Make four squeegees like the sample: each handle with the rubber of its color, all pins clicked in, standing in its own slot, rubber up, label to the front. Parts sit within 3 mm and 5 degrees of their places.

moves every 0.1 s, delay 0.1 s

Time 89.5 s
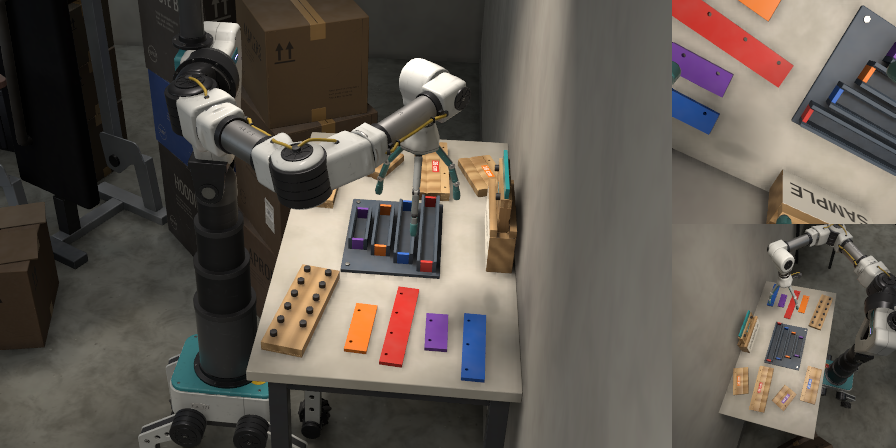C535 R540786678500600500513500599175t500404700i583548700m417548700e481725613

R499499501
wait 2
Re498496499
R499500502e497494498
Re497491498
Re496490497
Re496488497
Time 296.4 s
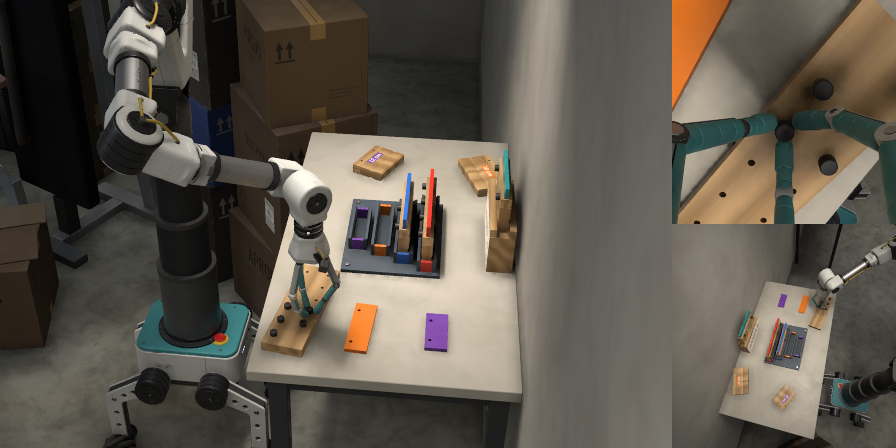C535 R483836652500600500401500512013t500488700i512507700m488507700e403720636

Rt500504498i495497498m505496498
Rt500509496i489493495m512492494
Rt500514494i486491493m517490492
Rt500511496i489493495m514492494
Rt500510497
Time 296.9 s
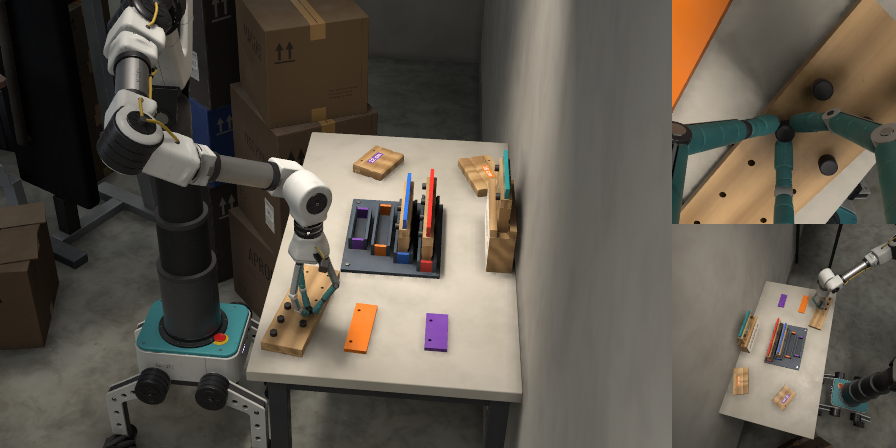C535 R483836652500600500401500512011t500489699i510506699m489506700e403720636

R499496501
R499493502i488493495
R500485503500500499500
R500478507500500498500
R502472517499500494500
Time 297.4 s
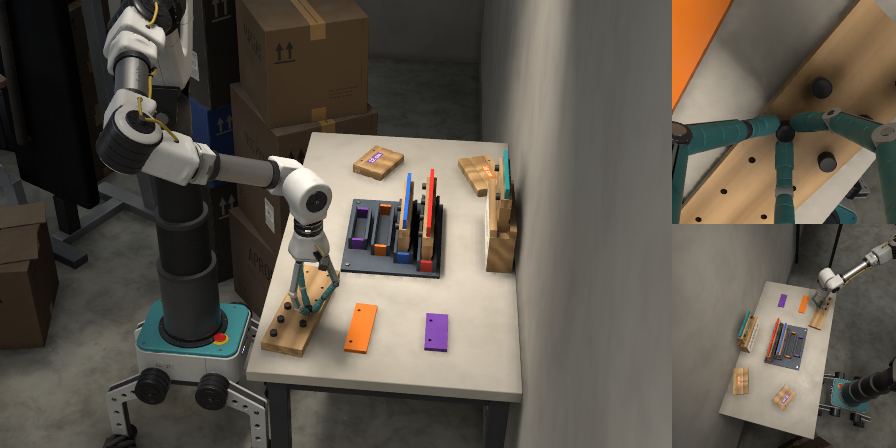C535 R483834652500600500401500512011t500490699i511506699m489507700e402720635

R504471530499500489500
R508474546498500483500
R511479560497500478500
R513483571497500474500t500511496i487492494m515491494
R514486577498499471500t500512496i485491494m517490493
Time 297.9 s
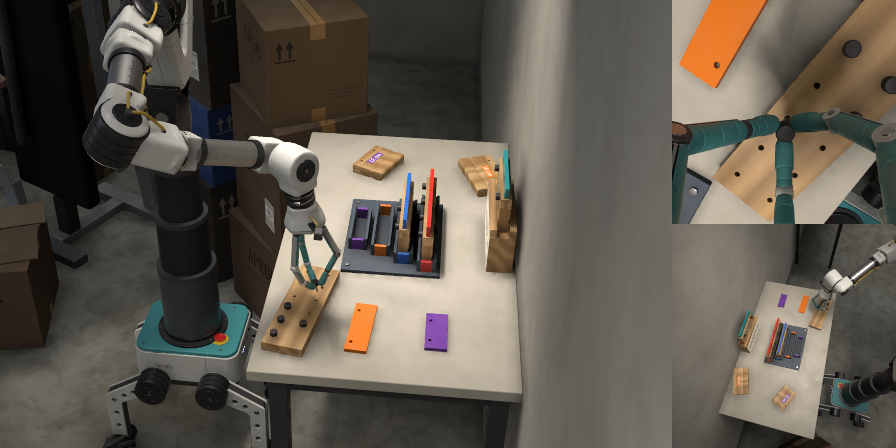C535 R487824664516599497402517512011t500490699i510506699m489507700e397716635

R515488580498499470500t500514495i483490493m518489492e507520503
R516489581498499470500
R518491580498499470500
R520494579498499469500
R522498578498499469500
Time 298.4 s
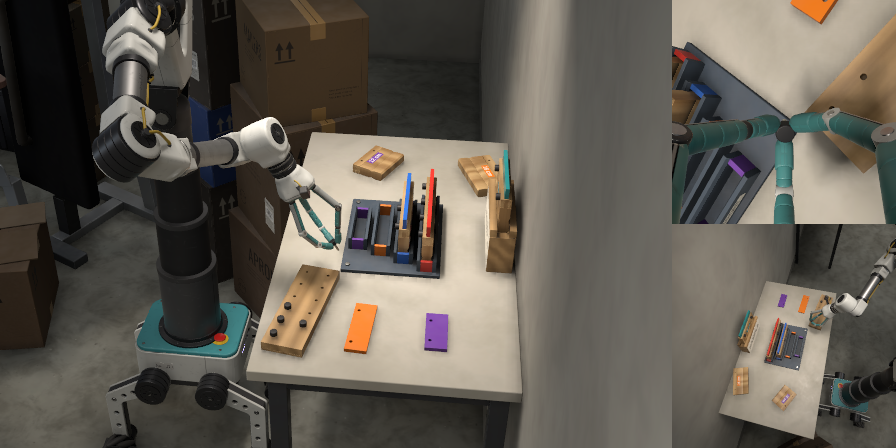C535 R497819698557582492418557509010t500490699i510506699m489506700e405732639

R524501577498500468500
R526503577498500468500
R527504576498500468500
R528505575497500469500e529567559
R528506571497500470500t500511496i483493493m517491492e529558562
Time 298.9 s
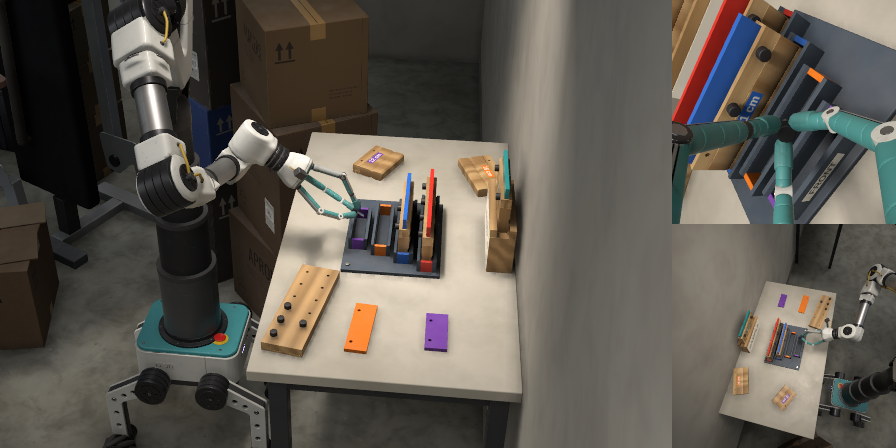C535 R509818725583554490446584506010t500491699i511505699m489506700e416758653

R529507562497499473500t500512496i482492493m519490492
R530508549497499476500i481493493
R529509532498499480500
R526509518499499485500
R520507507499499490500
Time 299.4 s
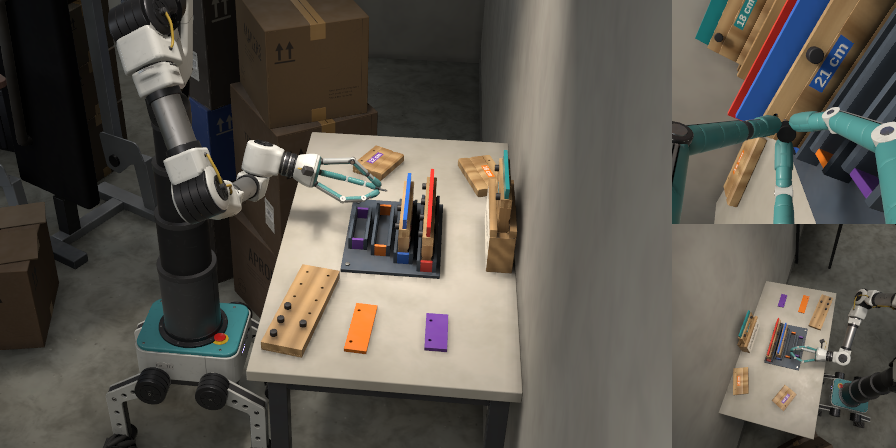C535 R523819748597520488480598502010t500491699i511506699m489506699e427777676

R515505502
R508503500499500497500
hold
R501499501
R500499501500500500500
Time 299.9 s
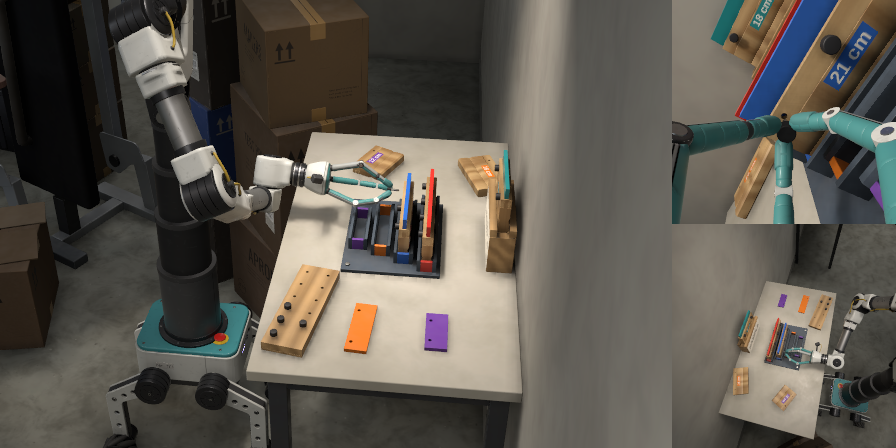C535 R529821750599510488490599501010t500491699i511506699m489506699e429779681

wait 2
R502498500
R505498500i481493492m520491492
R507498500501500499500
R507499500
R507499500
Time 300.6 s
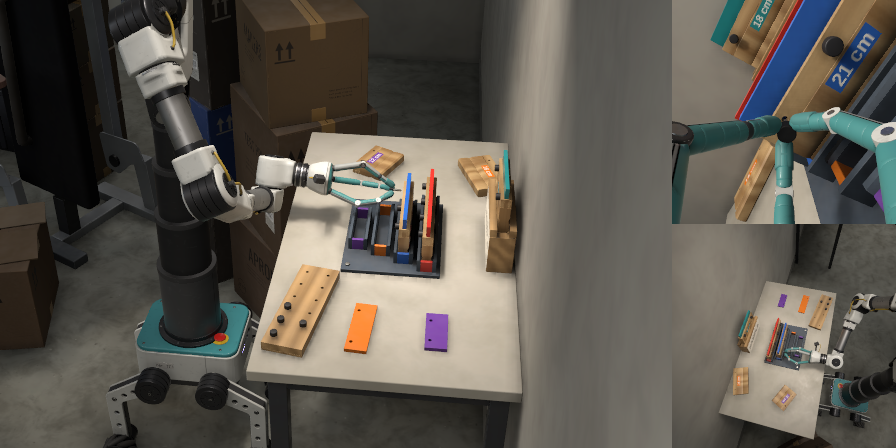C535 R531821749599510488490600501010t500491699i511506699m489507699e430779681

R508500500
R509500500t500511496i480494492
R510500500
R507499500
hold
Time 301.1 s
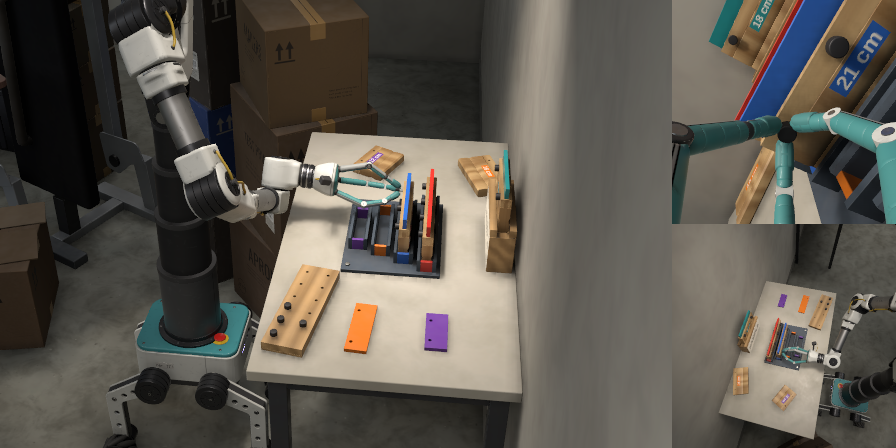C535 R534821749599510488491600502010t500491699i511507699m489507700e432779682

hold
hold
hold
Rt500507497i485495494m515493494
Rt500502499i495498498m505498498
Rt500499500i501500500m499500500
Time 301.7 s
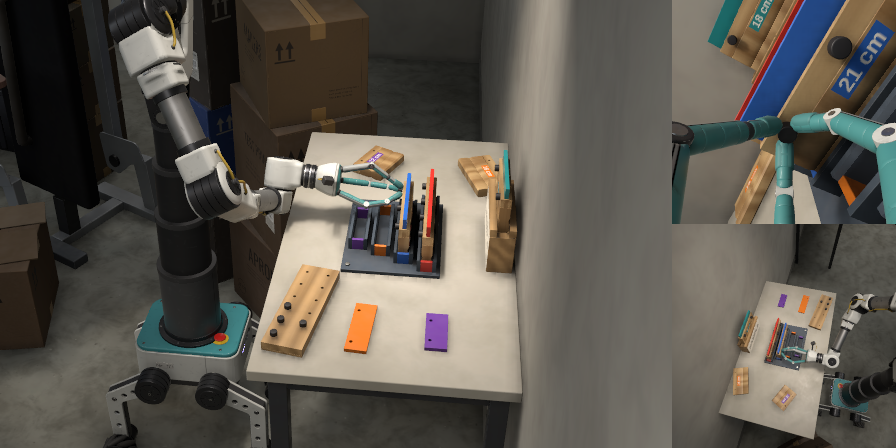C535 R535821749599510488490600502010t500492698i511507699m489507700e432779682

Rt500499500i501500500m499500500
Rt500498500i501501500m499501500
Rt500497500i502501500m499501500
Rt500493500i505503500m496502500
Rt500493501m496502500
